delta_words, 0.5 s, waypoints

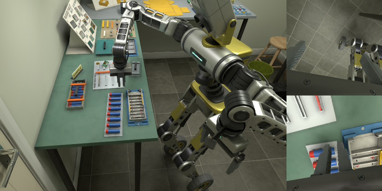R -101 740 884, 1 100 0, 99 -1 12, 14. L 238 563 350, 0 100 0, -46 0 89, 110. Base. Camera 1623, 2 68 73, 100 -2 0

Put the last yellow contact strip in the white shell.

R left 143 down 5 away 90 ccw 1 L right 0 B500500500
